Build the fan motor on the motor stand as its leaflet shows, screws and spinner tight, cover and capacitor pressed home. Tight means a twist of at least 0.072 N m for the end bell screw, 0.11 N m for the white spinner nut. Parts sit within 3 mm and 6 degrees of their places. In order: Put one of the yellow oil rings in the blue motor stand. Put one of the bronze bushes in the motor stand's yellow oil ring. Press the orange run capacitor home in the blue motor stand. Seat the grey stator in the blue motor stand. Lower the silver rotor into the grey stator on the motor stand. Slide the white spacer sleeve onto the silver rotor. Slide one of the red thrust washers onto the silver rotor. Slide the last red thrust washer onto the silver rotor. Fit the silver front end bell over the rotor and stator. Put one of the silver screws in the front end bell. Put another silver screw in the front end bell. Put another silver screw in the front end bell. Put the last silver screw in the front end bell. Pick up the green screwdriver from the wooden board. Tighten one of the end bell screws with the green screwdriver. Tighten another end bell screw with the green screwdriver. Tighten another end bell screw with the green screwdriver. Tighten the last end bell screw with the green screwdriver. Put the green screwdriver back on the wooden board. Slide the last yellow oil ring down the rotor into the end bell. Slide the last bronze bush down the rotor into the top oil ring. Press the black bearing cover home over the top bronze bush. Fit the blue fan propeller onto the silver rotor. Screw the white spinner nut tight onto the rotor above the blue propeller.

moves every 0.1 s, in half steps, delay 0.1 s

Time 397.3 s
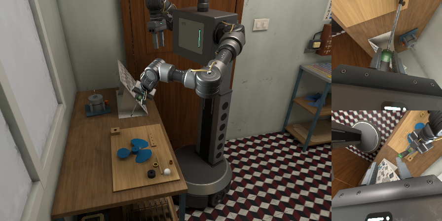C530 R494584564505600492458495409048e469494628 L462652537464579551415451517026e542596476

R548460511512486508500 L522532488468550518500
R532474509508490506500 L520532487468550518500
R515486505 L522534488468550518500
L520534490469552517500
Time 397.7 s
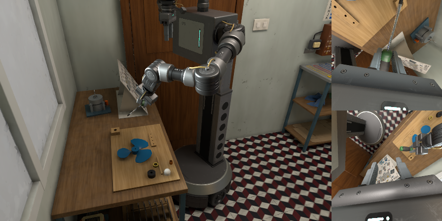C530 R503576566500600500467500406048e479490627 L467658535470585543434449555026e541594475

L520532490471552516500
L520532487472552514500
L522532488473554511500
L523532487473554511500
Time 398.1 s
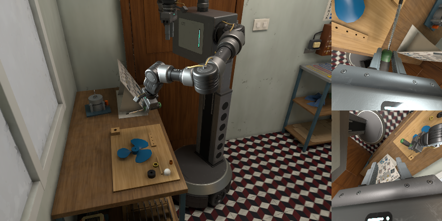C530 R504576566500600500467500406048e479490627 L471665532475590536466457584026e539592476

L523530487474554510500
R500500500 L523532487474556510500
L522532488476558509500
L522532488477558507500e483488508
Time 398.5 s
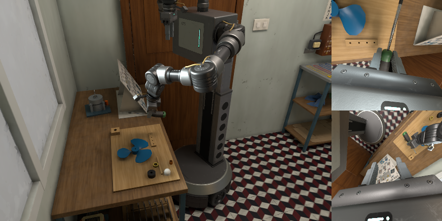C530 R504576566500600500467500406048e479490627 L476673530481595526510475596026e537592477

L522530488477556505500
L522530488479558503500
L522532488480558502500
L523532487480558502500
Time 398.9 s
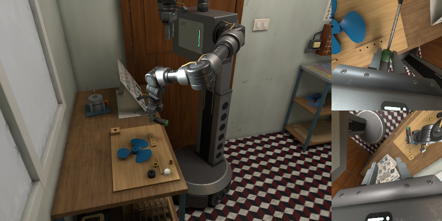C530 R504576566500600500467500406048e479490627 L480678527487597519544488589026e533590479

L523532487482560501500
L522530488482560498500
L522530488482560498500
L522530488483560496500
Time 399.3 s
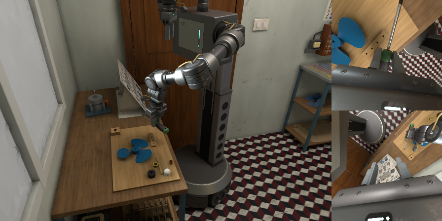C530 R504576566500600500467500406048e479490627 L485686524494599509580499560026e529590482

L522528488486556496500
L519526488487550495500
L515528492490540495500
L509530495493528495500
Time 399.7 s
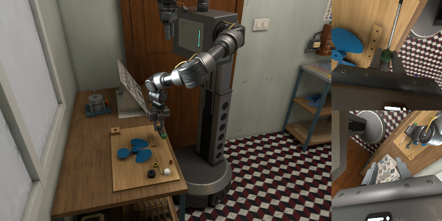C530 R504576566500600500467500406048e479490627 L488691522499600502595501532026e526591484

L506530497497514497500
L503528500
L503518500
hold
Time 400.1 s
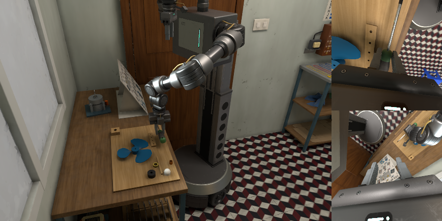C530 R504576566500600500467500406048e479490627 L490697522501600500597499523026e525594486

hold
hold
hold
L499504501
L499508501
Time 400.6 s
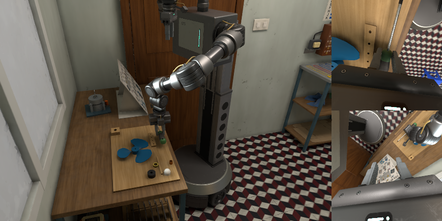C530 R504576566500600500467500406048e479490627 L490697522501600500597499523026e525594486

L500510500
L500510500
L500510500
L499510501
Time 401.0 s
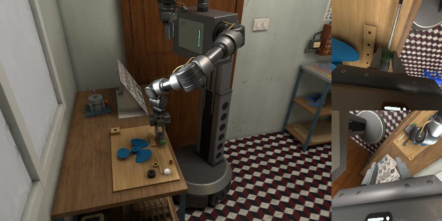C530 R504576566500600500467500406048e479490627 L489699522501600500597499523026e525596487

L499510501
L501510501
L501508501
L500506500
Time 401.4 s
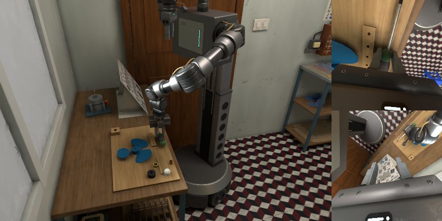C530 R504576566500600500467500406048e479490627 L489701522501600500597499523026e525598487

L500506500
L500506500
L501506501
L500500500
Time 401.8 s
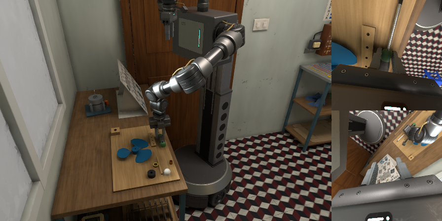C530 R504576566500600500467500406048e479490627 L489703522501600500597499523026e525598487

hold
hold
hold
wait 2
L500500500500500500512
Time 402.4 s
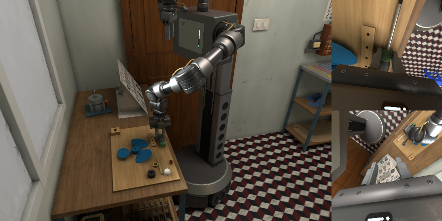C530 R504576566500600500467500406048e479490627 L489703522501600500597499523026e525598487

hold
hold
hold
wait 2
L500476500
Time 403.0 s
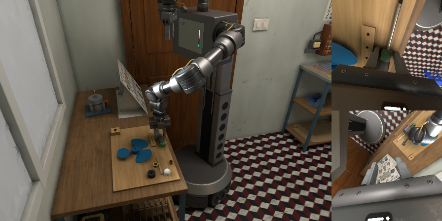C530 R504576566500600500467500406048e479490627 L489703522501600500597499523038e525598487

L500454497500498500504
L498440483499486501500
L497444464500472500500
L497458452500464500500
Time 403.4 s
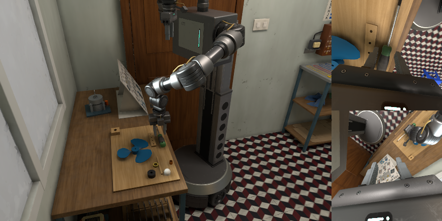C530 R504576566500600500467500406048e479490627 L489694520500600500596500529042e527591484

L495476450500460500500
L495490450500460500500
L495494450500460500500
L497498452500460500500
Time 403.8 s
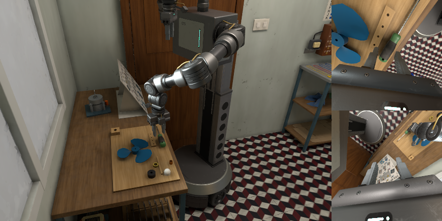C530 R504576566500600500467500406048e479490627 L488689509500600500582500557042e532589480

L495498450500460500500
L495500450500460500500
L495500450500460500500
L497502452500460500500
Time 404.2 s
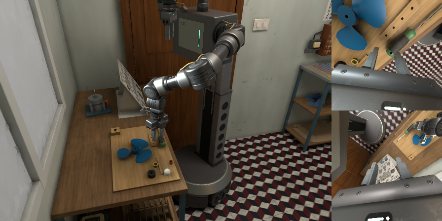C530 R504576566500600500467500406048e479490627 L487689498500600501563500577042e536590477

L497500452500460500500
L497502452500460500500
L495502450499460499500
L497506449499460499500
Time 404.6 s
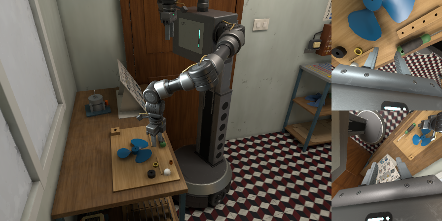C530 R504576566500600500467500406048e479490627 L487689490500600501542499591042e538591476

L495506450500460500500
L495506450499460501500
L494504452499460501500
L497506452500460500500
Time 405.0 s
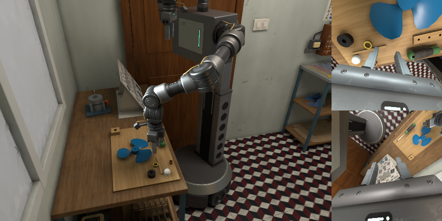C530 R504576566500600500467500406048e479490627 L486690480500600500515500599042e539592476

L497508452500462500500
L497514455500464500500
L495518462499470501500
L497522473497478500500
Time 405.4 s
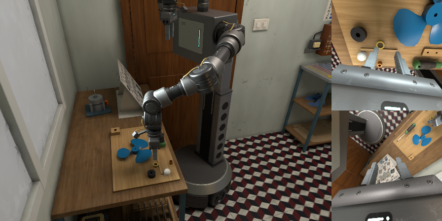C530 R504576566500600500467500406048e479490627 L485693470500600501489499599042e537595478

L499522484499486499500
L502514493500492500500
L500504497
hold
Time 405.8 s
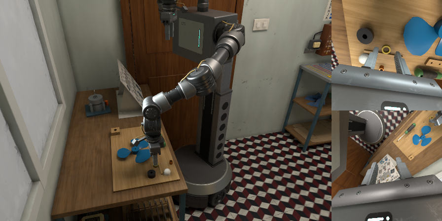C530 R504576566500600500467500406048e479490627 L485696467500600501479499598042e536597479

hold
hold
L499512501
L497522500
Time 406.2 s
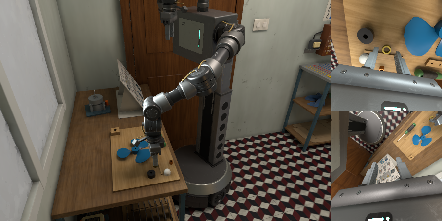C530 R504576566500600500467500406048e479490627 L485697467500600500480500598042e536597479

L499526501
L500520500
L500514500
L499510501
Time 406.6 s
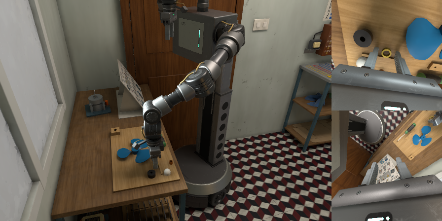C530 R504576566500600500467500406048e479490627 L484701467500600500480500598042e535600481

L499506501
hold
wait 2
L501500501500500500479
hold
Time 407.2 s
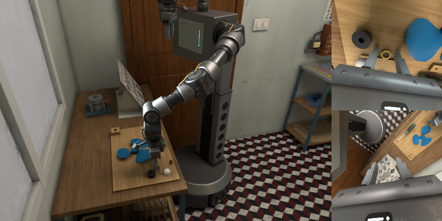C530 R504576566500600500467500406048e479490627 L484702467500600500480500598042e534601482

hold
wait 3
L500500500500500500495
hold
L500500500
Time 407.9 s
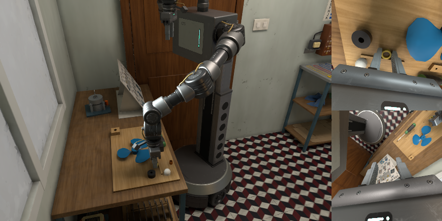C530 R504576566500600500467500406048e479490627 L484702467500600500480500598025e534601481

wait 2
L500486500
L500470500
L500446500
L500430500
L501416499
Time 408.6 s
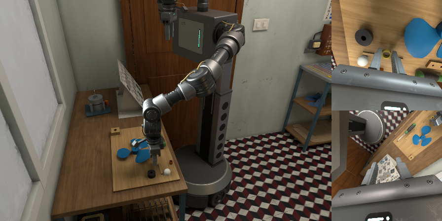C530 R504576566500600500467500406048e479490627 L484695467500600500480500598025e537595478

L500412500
L500418500e508440482
L500432500e503440489
L501450501
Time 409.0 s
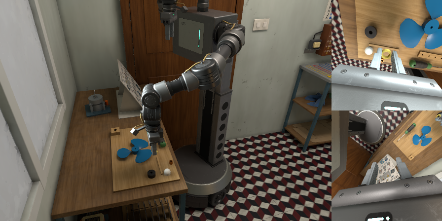C530 R504576566500600500467500406048e479490627 L484678467500600500480500598025e540584474

L499466501
L501484501
hold
hold
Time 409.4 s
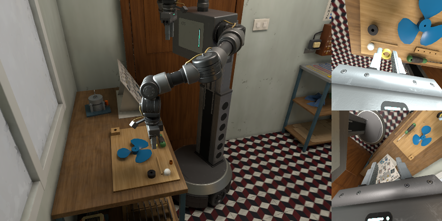C530 R504576566500600500467500406048e479490627 L484672467500600500480500598025e540580473

hold
hold
B500500498
B500500491
B500500481
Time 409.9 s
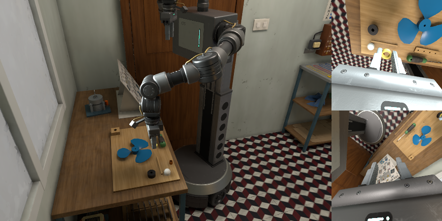C530 R503576566500600500466500406048e479490628 L484672467500600501480499598025e539580474

L497500503 B500500470
B500500460
B500500451
R498500504 L497498503 B500500443
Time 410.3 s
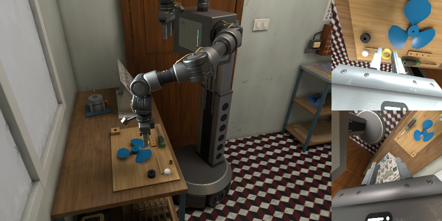C530 R499576572500600500458500409048e480490637 L469672475500600501490499599025e522580477

B500500437
R500500503 B500500430
L499500501 B500500425
B500500422
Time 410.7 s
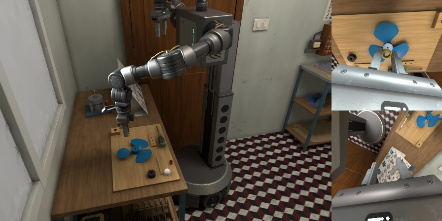C530 R490576585500600500441500419048e485490653 L443672496500600501509499600025e494580488

B500500418
B500500417
L501498501 B500500418
B500500419
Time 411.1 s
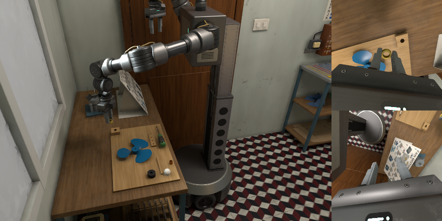C530 R484576603500600500423500436048e495490670 L416672528500600500532499595025e464580508

B500500422
B500500427
B500500432
B500500437
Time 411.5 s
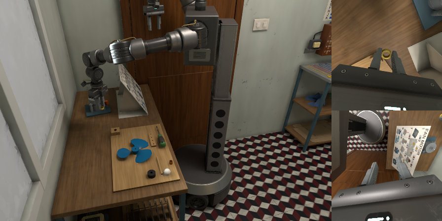C530 R482576621500600500411500455048e507490683 L399672563500600500553500585025e442580532

B500500445
B500500453
L500500497 B500500462
L502500496 B500500472
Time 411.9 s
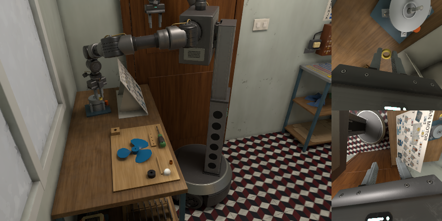C530 R483576633500600500405500469048e517490690 L392672589500600500566500575025e430580550

R500500497 B500500482
R499500496 L500500494
hold
R500498497 L500500497
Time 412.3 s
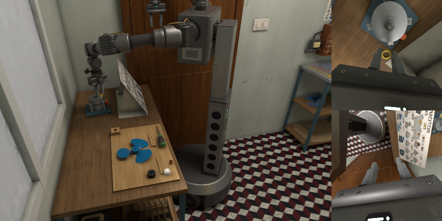C530 R483576636500600500404500474048e519490692 L391672596500600500569500572025e428580554

hold
hold
hold
L496488504500494500500e497484508
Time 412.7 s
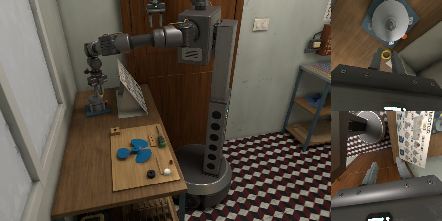C530 R483576636500600500404500473048e519490691 L391672595500600500569500573025e428580553

L488474508500486500500e495474515
L480456513500478500500e495460524
L477446516500472500500e494454527
L472440520499468501500e496454534
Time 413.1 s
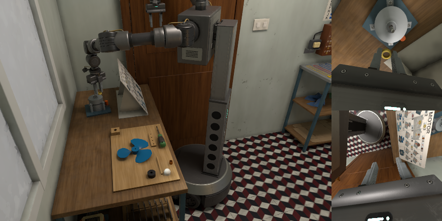C530 R483576636500600500404500473048e519490691 L388666597500600501560499580025e427573557

L473448521499466501500e500464538
Re500500500 L471470521500466500500e498482545
L469492520500466500500
L474508519500470500500
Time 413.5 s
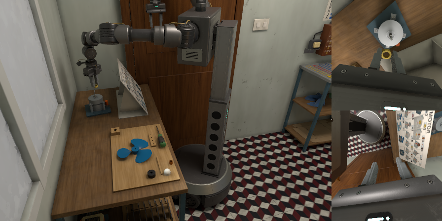C530 R483575636500600500404500473048e520489691 L382657602500600501537499593025e427569566

L480520513499476501500
L485518511499482501500
L490516507500488500500
L497512503
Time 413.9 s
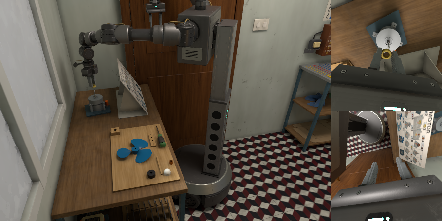C530 R483576636500600500404500473048e519489691 L379661604500600500525500597025e428573573

hold
hold
hold
L498510504
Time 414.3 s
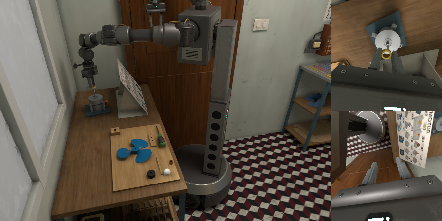C530 R483576636500600500404500473048e519489691 L378662604500600500524500597025e428573573

L498522510
L500532508
L500536506
L500540500
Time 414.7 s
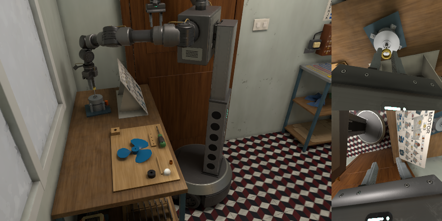C530 R483576636500600500404500473048e519489691 L378666605500600500524500597025e428577576

L500538500
L501532499
L500524500
L500518500
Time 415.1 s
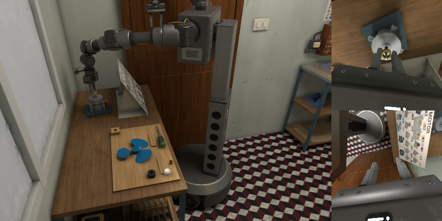C530 R483576636500600500404500473048e519489691 L378674605500600500524500597025e429582578

L500512500
hold
L500502500
hold
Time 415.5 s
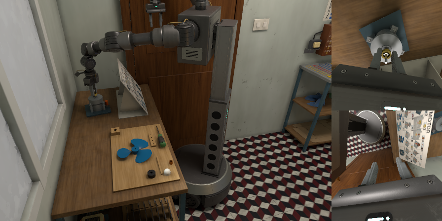C530 R483576636500600500404500473048e519489691 L378676605500600500524500597025e429583579

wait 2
L500502500
L500506500
L500510500
L500512500
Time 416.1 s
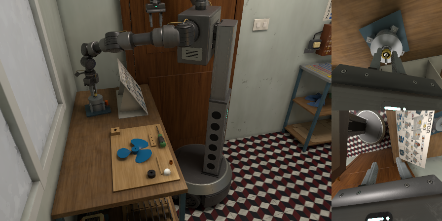C530 R483576636500600500404500473048e519489691 L378677605500600500524500597025e429584580

L501510501
L501506501
hold
L500502500
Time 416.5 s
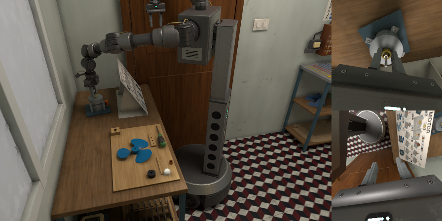C530 R483576636500600500404500473048e519489691 L378679605500600500524500597025e429585580

L500504500
L500506500
L500506500
hold
